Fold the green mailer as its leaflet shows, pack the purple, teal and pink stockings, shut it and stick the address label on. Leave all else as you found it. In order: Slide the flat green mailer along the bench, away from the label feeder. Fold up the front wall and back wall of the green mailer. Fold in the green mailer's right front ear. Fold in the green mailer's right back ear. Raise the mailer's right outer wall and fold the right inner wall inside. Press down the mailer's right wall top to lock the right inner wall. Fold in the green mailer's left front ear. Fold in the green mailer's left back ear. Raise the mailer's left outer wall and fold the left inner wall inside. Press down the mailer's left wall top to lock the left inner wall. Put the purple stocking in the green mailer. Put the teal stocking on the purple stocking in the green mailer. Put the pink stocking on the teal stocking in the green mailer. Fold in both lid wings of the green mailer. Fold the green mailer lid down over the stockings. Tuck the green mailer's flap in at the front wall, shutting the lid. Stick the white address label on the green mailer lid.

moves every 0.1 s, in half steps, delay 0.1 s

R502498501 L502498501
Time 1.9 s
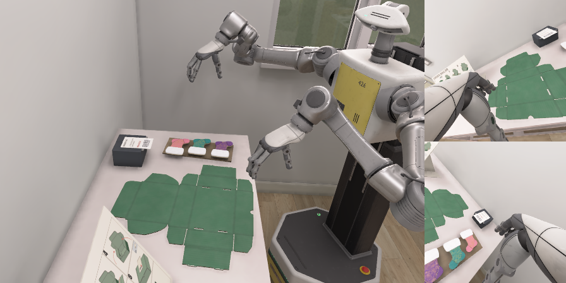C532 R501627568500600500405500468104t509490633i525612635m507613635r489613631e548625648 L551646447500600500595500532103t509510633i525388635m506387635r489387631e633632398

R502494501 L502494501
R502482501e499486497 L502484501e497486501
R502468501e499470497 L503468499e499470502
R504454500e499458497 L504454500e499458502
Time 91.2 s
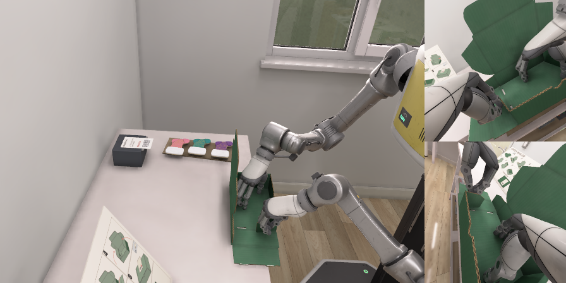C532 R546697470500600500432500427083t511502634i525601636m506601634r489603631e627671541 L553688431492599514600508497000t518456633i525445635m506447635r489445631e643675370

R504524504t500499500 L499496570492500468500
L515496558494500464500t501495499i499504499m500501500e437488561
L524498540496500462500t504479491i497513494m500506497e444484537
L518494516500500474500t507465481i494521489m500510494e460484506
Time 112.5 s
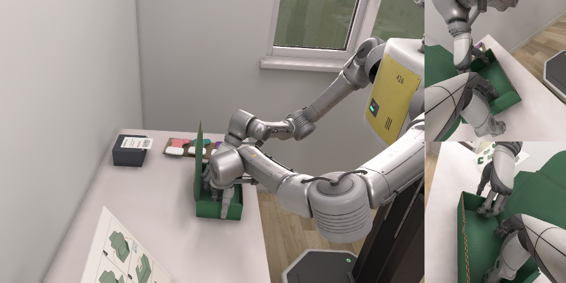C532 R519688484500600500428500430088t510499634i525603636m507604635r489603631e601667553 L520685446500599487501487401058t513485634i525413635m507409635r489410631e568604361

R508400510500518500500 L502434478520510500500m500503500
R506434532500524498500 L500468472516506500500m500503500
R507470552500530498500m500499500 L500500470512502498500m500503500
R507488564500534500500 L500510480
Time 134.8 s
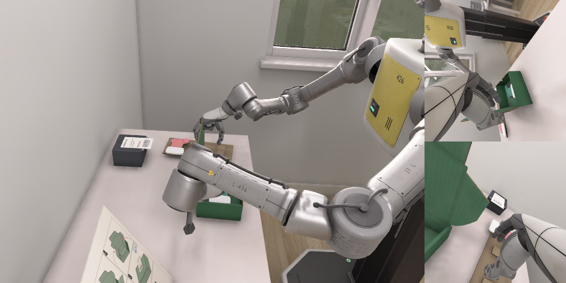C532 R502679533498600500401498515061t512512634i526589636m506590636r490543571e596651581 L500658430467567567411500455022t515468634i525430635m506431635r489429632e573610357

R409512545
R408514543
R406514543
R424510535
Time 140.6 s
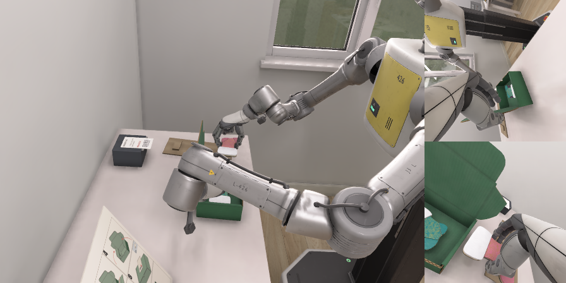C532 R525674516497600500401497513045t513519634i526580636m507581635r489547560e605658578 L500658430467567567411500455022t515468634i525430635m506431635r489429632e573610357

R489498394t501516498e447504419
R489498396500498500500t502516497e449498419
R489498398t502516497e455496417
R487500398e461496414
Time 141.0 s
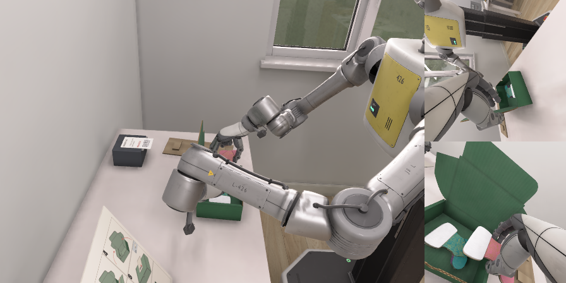C532 R522675493498600501401497512045t513519634i526580636m507581635r489547560e594660560 L500658430467567567411500455022t515468634i525430635m506431635r489429632e573610357

R487512408t502515498e471496424
R491532428e487500444
R496548458
R498556486
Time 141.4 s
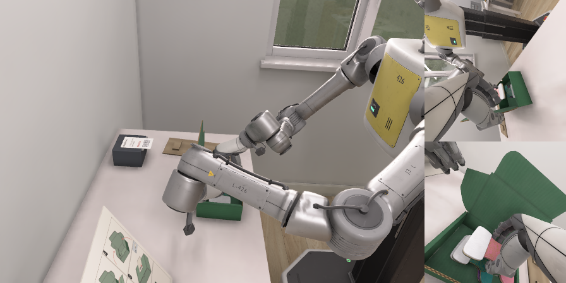C532 R519679475498600501401498512046t513519634i526580636m507580635r489547560e588660545 L500658430467567567411500455022t515468634i525430635m506431635r489429632e573610357

R502556502
R502546504
R502532502t501508499i499496499m500496499
Rt500500499i500499500m500499500
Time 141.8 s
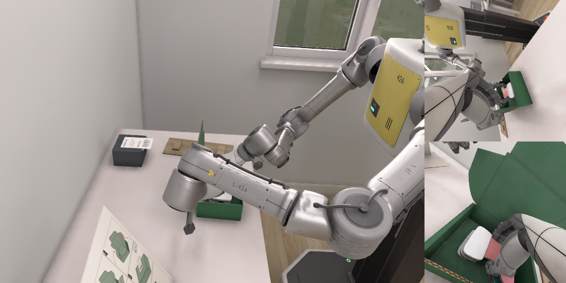C532 R519690474498600501401497512046t513519634i526580636m507580635r489547560e592662544 L500658430467567567411500455022t515468634i525430635m506431635r489429632e573610357

Rt500499500i500501500m500501500
R502498504
Rt500500501i500501500m500501500
Ri500502500m500502500
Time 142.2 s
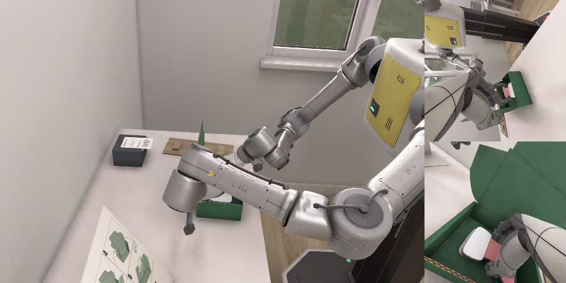C532 R519692474497600501401497512049t513516634i526582636m507582635r489547560e592663544 L500658430467567567411500455022t515468634i525430635m506431635r489429632e573610357

Rt500498500i500502500m500502500
Ri500502500m500502500
R502482502t500500499i500502500r500498504
R502452502t500502500r501497507e480486498
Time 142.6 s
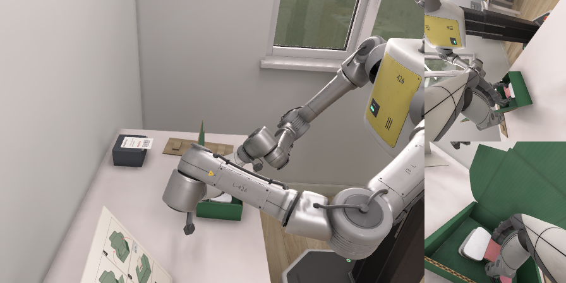C532 R519691474497600501401497512053t513515634i526584636m507584635r489547560e592663544 L500658430467567567411500455022t515468634i525430635m506431635r489429632e573610357

R502430502r501497507e472480494
R502424500t500501500r500499506e470478490
R504438506502492500500t501503500i499496500m500496500r500500505
R504464516502478502500t501506500i499492500m500493500
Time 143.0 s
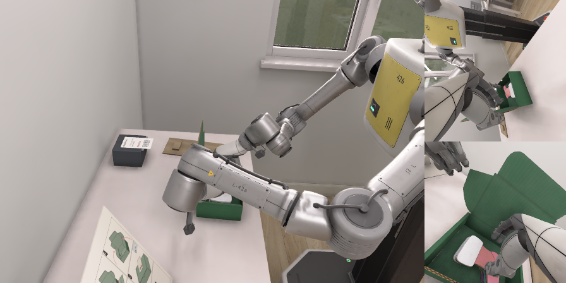C532 R519677474497600500401497511051t513517634i526585636m507584635r489544569e588660543 L500658430467567567411500455022t515468634i525430635m506431635r489429632e573610357

R506486524502466504500t502509500i500490500m500490500
R506492526502462504500t502511500i500489500m500490500
R506492524502462504500t502509500i500494500m500495500
R506492522502464504500t501503500i500496500m500496500
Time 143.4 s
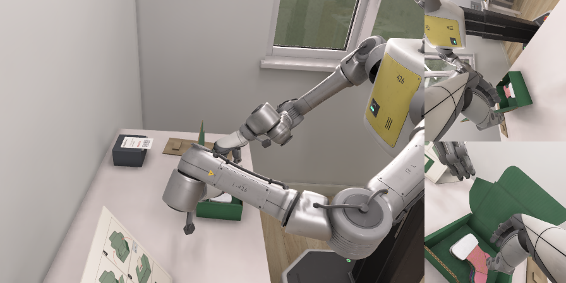C532 R520674479494600502401494487029t515528634i526572636m507572636r489544571e587657553 L500658430467567567411500455022t515468634i525430635m506431635r489429632e573610357

R504492518502472504500m500499500
R502494510500486502500t500503499i500496499m500497499r500500499
Rt500501500i500499500m500499500r500499500
R502500502t500501500i500499500m500499500
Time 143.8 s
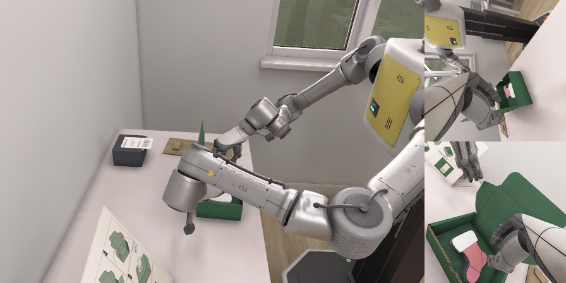C532 R520673481492600502405493471022t515531634i526568635m507570635r489544571e588655561 L500658430467567567411500455022t515468634i525430635m506431635r489429632e573610357

Rt500506499i500497499m500497499r500500499
Rt500501500i500501500m499500500r500501500
Rm500501500
Rr500500501
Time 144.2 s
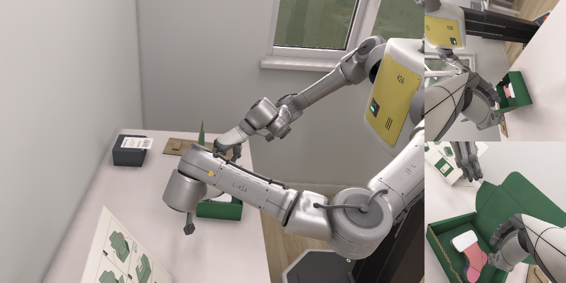C532 R520673481492600501405493471020t516533634i526569635m506569635r489544571e588655562 L500658430467567567411500455022t515468634i525430635m506431635r489429632e573610357

R502498502
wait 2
R504496512502484502500e494484528
R504494520502468504500
R504492522502462504500
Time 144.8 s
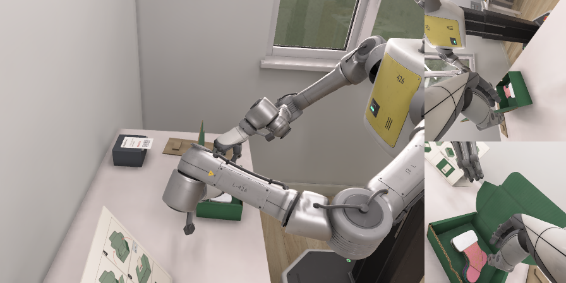C532 R520673482491600502406492467022t516532634i526570636m507570635r489544571e588654564 L500658430467567567411500455022t515468634i525430635m506431635r489429632e573610357

R506492522502462504500
R506492520502462504500
R506492520502462504500
R504492520502464504500
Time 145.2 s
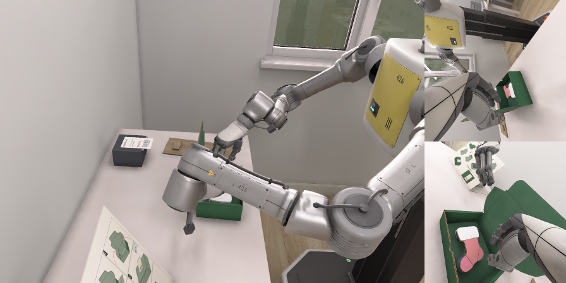C532 R521672486488599501419491442022t515532634i526570636m507570635r489544571e588648575 L500658430467567567411500455022t515468634i525430635m506431635r489429632e573610357

R504492520502464504500
R504492520502462504500
R506492520502462504500
R506492520502462504500
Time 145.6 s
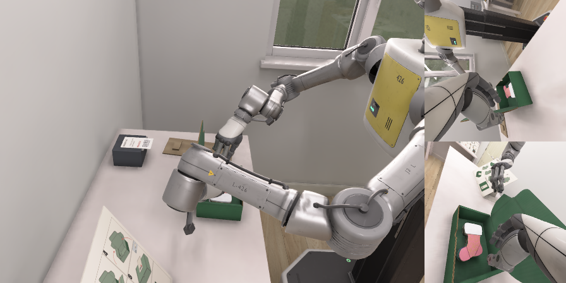C532 R521670490484599499439490422022t515532634i526570636m507570635r489544571e588640585 L500658430467567567411500455022t515468634i525430635m506431635r489429632e573610357

R504492518502464504500
R504494520502464504500
R504494520502462504500
R504492520502462502500
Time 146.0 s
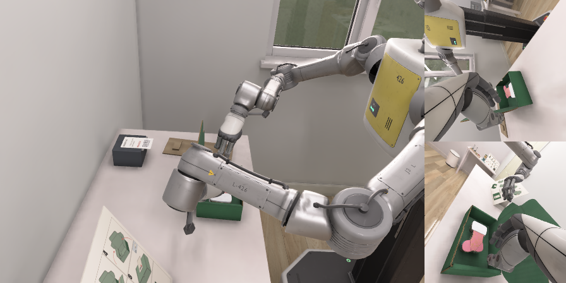C532 R522669494481598496466490406022t515532634i526570636m507570635r489544571e586627595 L500658430467567567411500455022t515468634i525430635m506431635r489429632e573610357

R504492518502462502500
R504492518502462504500
R504492520504464504500
R504492520504464504500
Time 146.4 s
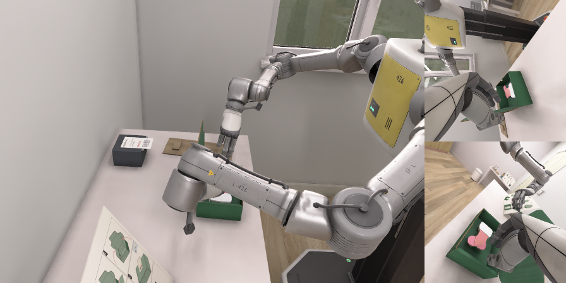C532 R522668498480598493490491401022t515532634i526570636m507570635r489544571e584619598 L500658430467567567411500455022t515468634i525430635m506431635r489429632e573610357

R504492520502462504500
R504492520502462504500
R504492522502464506500
R502490522502464506500
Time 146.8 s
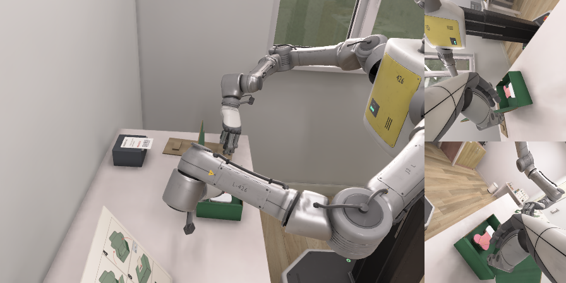C532 R523667502479597489518493402022t515532634i526570636m507570635r489544571e581612599 L500658430467567567411500455022t515468634i525430635m506431635r489429632e573610357

R500490524502462506500
R498490524500462508500
R498490524498464510500
R496490526496466512500
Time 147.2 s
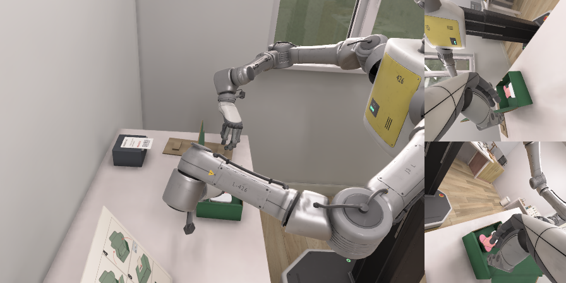C532 R522665507477596484544495411022t515532634i526570636m507570635r489544571e580609598 L500658430467567567411500455022t515468634i525430635m506431635r489429632e573610357

R490490528494466514500
R486490530492468516500
R480488530488472518500
R474488528482476520500
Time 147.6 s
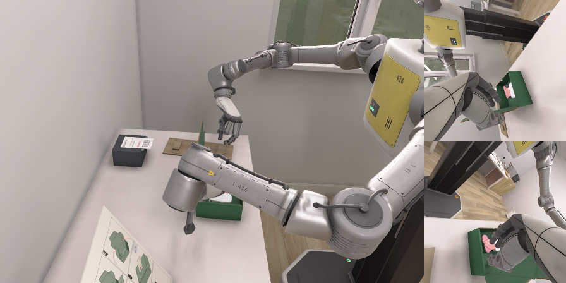C532 R519663513472591471568498426022t515532634i526570636m507570635r489544571e581610599 L500658430467567567411500455022t515468634i525430635m506431635r489429632e573610357

R472488526478480522500
R470490526476484522500e508514502
R468490526474486522500
R466490526474486524500
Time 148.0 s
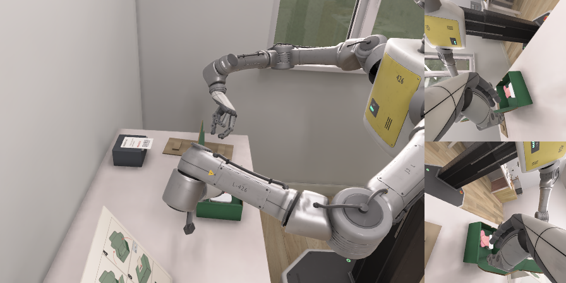C532 R513660517464581454577498436022t515532634i526570636m507570635r489544571e583612600 L500658430467567567411500455022t515468634i525430635m506431635r489429632e573610357

R470490522476486522500
R482494514486492514500
hold
hold
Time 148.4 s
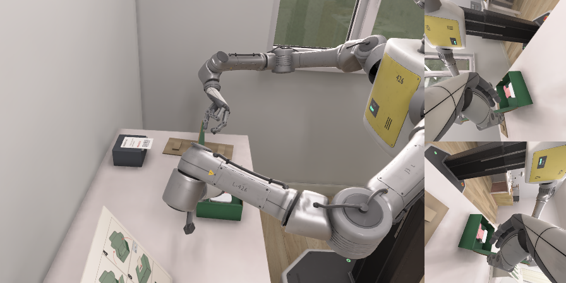C532 R507658521458567438583500444022t515532634i526570636m507570635r489544571e584616599 L500658430467567566411500455022t515468634i525430635m506431635r489429632e573610357

R504498498500500500500
hold
R500500496 L502500504
R494512480 L496512522
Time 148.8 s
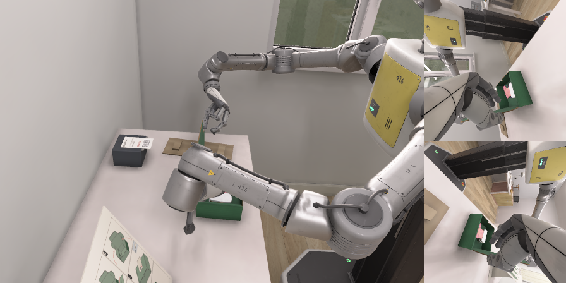C532 R507658521458567438583500444022t515532634i526570636m507570635r489544571e584616599 L500658430467567567411500455022t515468634i525430635m506431635r489429632e573610357

R486522460 L490524542500502500500
R481528448 L489530552
R481528450 L489528548e475512544
R492516470 L496516530
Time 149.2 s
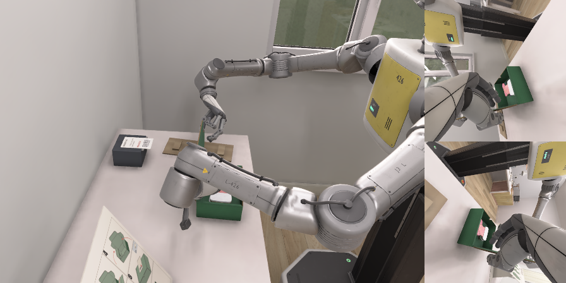C532 R503663513459567438583500444022t515532634i526570636m507570635r489544571e580619594 L498664439468567567410501456022t515468634i525430635m506431635r489429632e569613363

L502502510
hold
Rt500501500i500498500m500499500 Lt500498500i500501500m500501500r500502500
R500498500t501504500i500495500m500496500 Lt501495500i500505500m500505500r500506500
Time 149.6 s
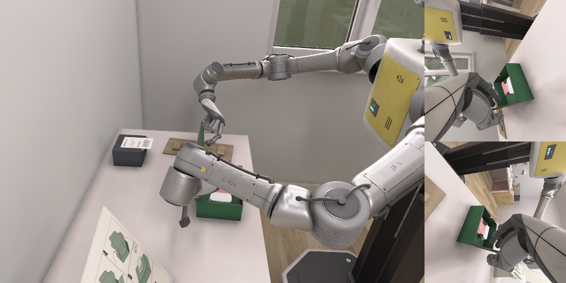C532 R503665510458567438583500444022t515532634i526570636m507570635r489544571e579621591 L497665441467567567410500456022t515468634i525430635m506431635r489430632e568614365

Ri500495500m500496500
Rt501504500i500494500m500495500 Lt501495500i500505500m500505500r500500499
Rt500503500i500494500m500495500 Lt501496500i500505500m500505500
Rt500503500i500494499m500495500 Lt501496500i500505500m500505500
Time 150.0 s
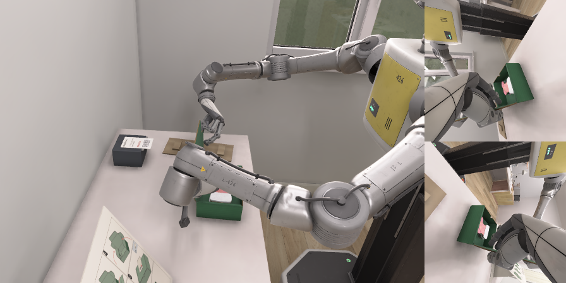C532 R502665510458567438583500444010t516537634i526562636m507564635r489544571e579621591 L497665441467567567410500456009t516462634i525437635m506437636r489432631e568614366

Rt501503500i500494499m500495500 Lt500498500i500505500m500500499
Rt500499500i500495500m500495500 Lt500501500i500505500m500500499r500499501
Rt500504499i499500500m500498499 Li500505500
Rt501515495i498496497m499494496r500500497 Lt501489497i499504498m500505499r500501500
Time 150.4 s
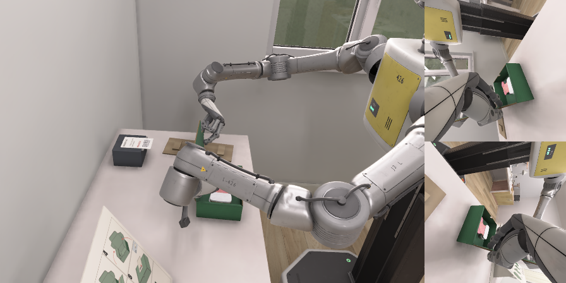C532 R502665510458567438583500444006t516536634i526556635m507560636r489544571e579621591 L497665441467567567410500456006t516462635i525442636m506437635r489431631e568614366

Rt503526490i498492495m499490494 Lt502478492i498509495m500508497r500503499
Rt503525489i498490495m499486493r500500497 Lt503471488i497513493m499509496r500504499
R504498500500502500500t502523491i498489496m499486493r500500497 L504498500498498500500t502476489i497514493m499510495
R508498498502516498500t502522491r500500497 L508498502496486500500t502477490r500503499
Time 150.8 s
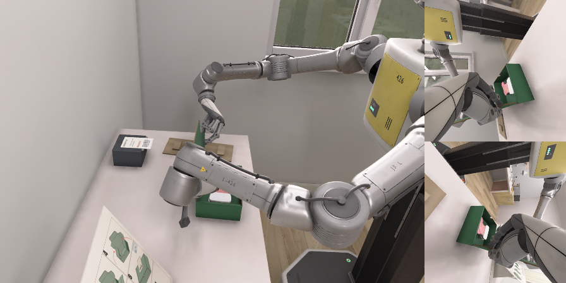C532 R502665510458567438583500444000t517542633i525556634m508560635r489544568e579621591 L497665441467567566410500456000t517457633i526443635m506438635r489434631e568614365

R514498496504530496500t502522490r500500497e522494530 L514496502496472498500t502478490
R518498494506536496500t502523490r500501497 L520496504496464496500t502477490
R518498492506538496500t502523490r500501497 L520496504496462496500t502477490
R516500494504538496500t502523490r500501497 L518498504496464496500t501477490
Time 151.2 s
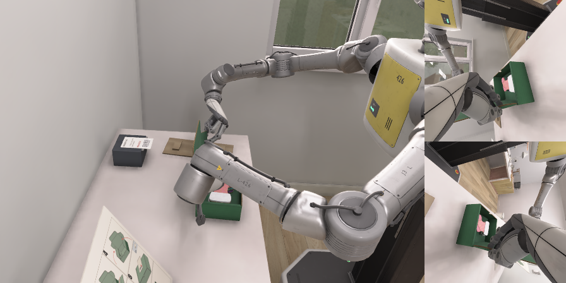C532 R505664509448571452567500426000t517542633i526555634m508560635r489545563e584619598 L500665442455570555423500436000t517457633i526444634m506438635r489435630e575613356

R516500494504536496500t502523490r500501497 L518498504496464498500t501477490
R514500494504534496500t502523490 L516498506496466498500t501477490i496513494e520478470
R514500492502534496500t502523490r500501499 L516498506496468496500t501477490r500502500
R512500492502532496500t502523490 L514498508498468496500t501477490m500510496
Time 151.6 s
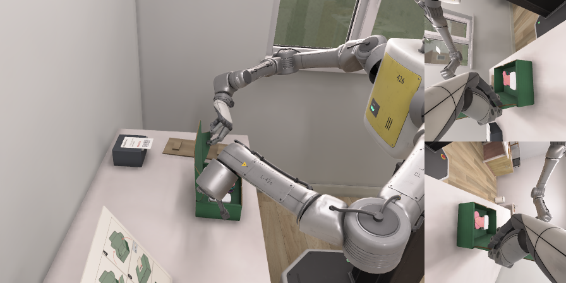C532 R507664508441573466550500413000t517542633i526555634m508560635r489546561e588617602 L502664443446573542438499421000t517457633i525444634m506438635r489435630e578610351

R514500492502532496500t502523490i497491496 L514498508498468496500t501477490
R514500490502532496500t502523490 L514498508498470496500t501477490
R514500488502532498500t502523490 L514498508498468496500t501477490r500503499
R516502484500532502500t502523490 L518502514500466500500t501477490i498512495
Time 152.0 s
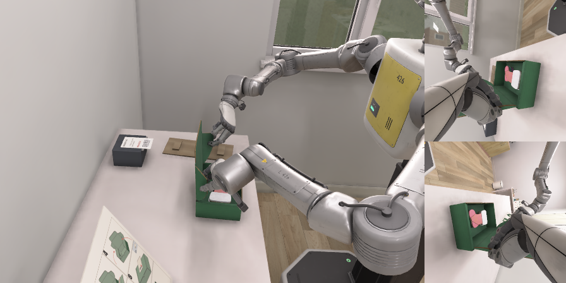C532 R509664506437575481529500404000t517542633i525555634m508560635r489546560e590619603 L504664444440575528457500410000t517457633i524444634m507438635r489435631e580606347

R522504478500534506500t502523490 L526504520502466506500t500477490
R524506476500538510500t502523490 L530504524502466510500t500477490
R520504474498538512500t502523490 L526504524502464512500t500477489
R514504474498532514500t502523490 L518504524504468514500t500477490m499507497
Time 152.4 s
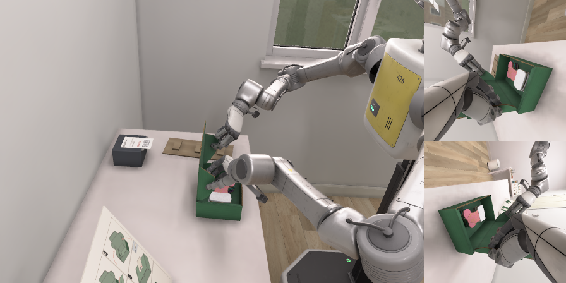C532 R513665502431572497505501400000t517542633i525555634m508558634r489546560e596634598 L509665448432572513480499402000t517457633i524444635m507441634r489438630e586616346

R510504472500526516500t502523490i498490495m498489494 L512504528502474516500t500478490
R506506472502522518500t501522490 L510504528500478518500t499478490i498513494
R508506474502520518500t501522490 L510506526500480518500t499478490m500505497
R514512482502514520500t501522491m499492496 L516512518500486520500t499478490
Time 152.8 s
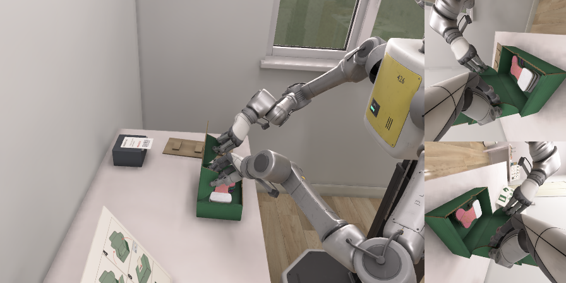C532 R514666497423563512485500401000t517542633i526556634m506556633r489546560e604655583 L511666452423563499501500400000t517457633i524443635m506443634r489438630e595642356

R520516490504506522500t501522491 L522516508500494522500t499478490m500503498
R524520496504500522500t501522490 L526520504500498522500t499478490
R522520496504500522500t501522490i496488494 L526522504498500522500t499478490
R520522498504500522500t501522490m500494496 L522524502498500522500t498478490
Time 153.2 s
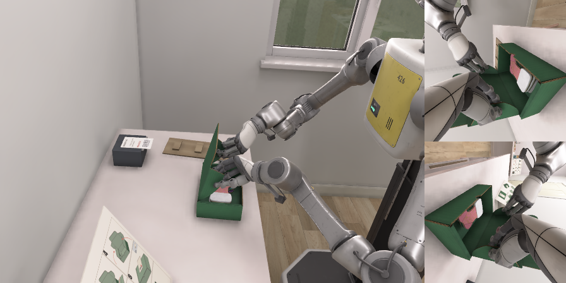C532 R518668496416552515482500402000t517542633i526556634m506555633r489546560e612661580 L514668453415552497504500400000t517457633i524442635m506443633r489438630e604651359

R516524500504500522500t501522491i497487494 L520526500498500522500t498478490m500502499
R516524500504500522500t501521491m500494497 L518526500498500522500t498478490i498515493
R514524502504500522500t500521491 L516526500498502522500t498478490
R512524502504498522500t500521491 L514528498498502522500t498478490i497514493
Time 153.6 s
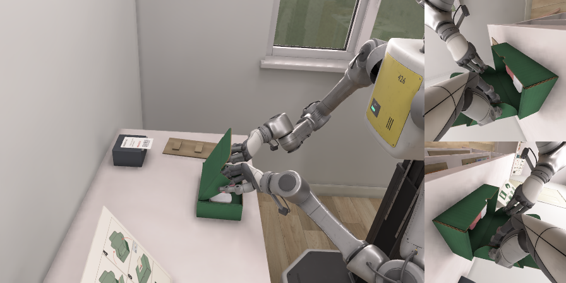C532 R521672496409538516482500402000t517543633i525557635m507555633r489546560e624668576 L518672452407538497504501400000t517457633i526443635m506444633r489438630e617661363

R512526504504498522500t500521491 L512528498498502520500t498477490i496513494
R510526504504498522500t500521491 L512528498498502520500t498477490
R510526504504498520500t500521491 L510528496498502520500t498477491
R508522508502496516500t500521491 L508526492498502516500t497477491
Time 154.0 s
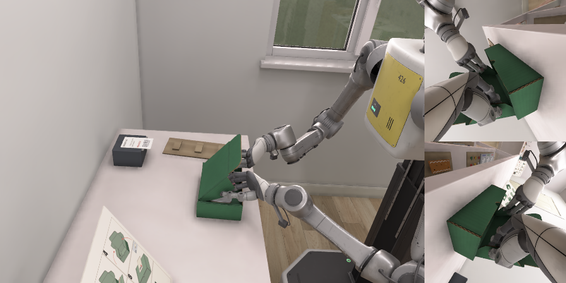C532 R523676496404522516484500401000t517543633i525557635m507556633r489546560e637674570 L520676452403523498502501400000t517457633i526443635m506444633r489438630e630668369

R506516512502496512500t500521491 L506520490498504512500t497478490
R502510508t500521491m499494497 L502514494t497478490i496514493
R502504504t500521491 Lt497478490
R500500502t499521491 L500504500t497479491
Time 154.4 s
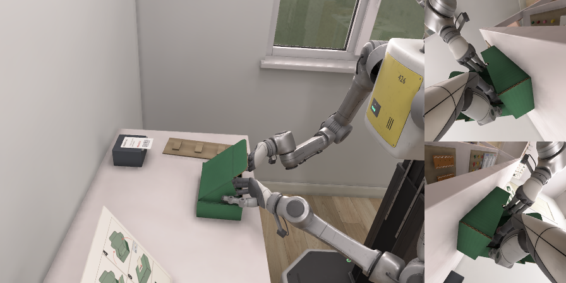C532 R524679498402515514486500401000t517542633i525556634m506556633r489546560e646676565 L521679450401515501499500400000t518456633i524442635m506442633r489438630e638672373

Rt499521491 Lt497479491i498515493
Rt499521491 Lt497484493i499512495m500503499
Rt499521491i497487494 Lt499494498i500504499m500501500
Rt499521491m500494498 Lt500501500i500499500m500499500
Rt499521491 Lr500499500
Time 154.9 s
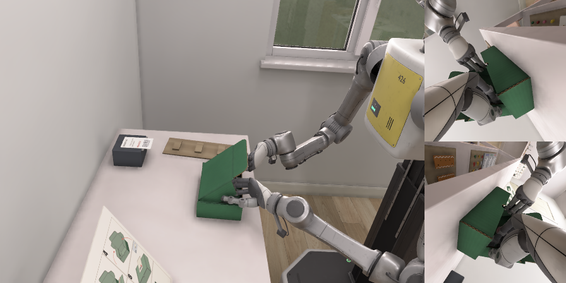C532 R524679498402515514486500401000t517542633i525556634m506556633r489546560e646676565 L521679450401515500500500400000t517457633i524442635m506442634r489438630e638672373

Rt499521491 Li500499500m500499500r500498500
Rt499521491 Lt500500499i500499500m500499500
Rt499521491 Lt500502499i500497500m500497500r500496500
Rt498521491 Li500497500r500498500
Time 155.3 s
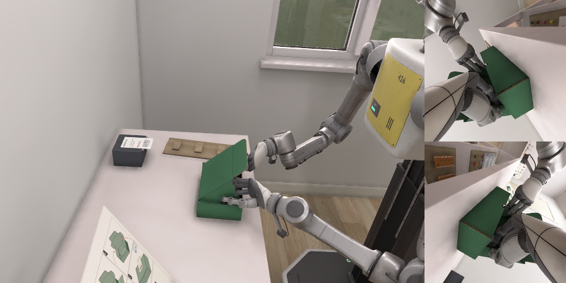C532 R524679498402515514486500401000t517542633i525556634m507557633r489546560e646676565 L521679450401516500500500400002t517459633i523441635m506441634r489437630e638672373

Rt498521491
Rt498521491 Lr500502500
Rt498521491 L508498500t500502500i500497500m500498500r500500501
Rt498521491 L542492494500496500500t499507501i500494500m500494501r500496501
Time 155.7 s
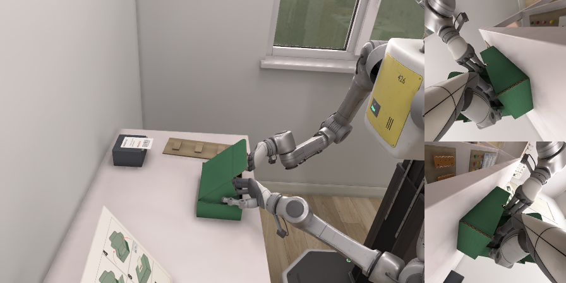C532 R524679498402515514486500401000t517542633i525556634m507557633r489546560e646676565 L521679450401516500500500400007t517461633i523438635m506438634r489435630e638672373

Rt498521491 L574484483500492498500t499505501i501495500m500495501r500497501
Rt498521491 L576476457500490490500t499506501i501494500m500494501r500494501
Rt498521491i497486493 L555470433502492480500t499507501i501492501m500492501r500492501
Rt498521491 L527468422502494472500t498510500i500490500m500490500r500490500
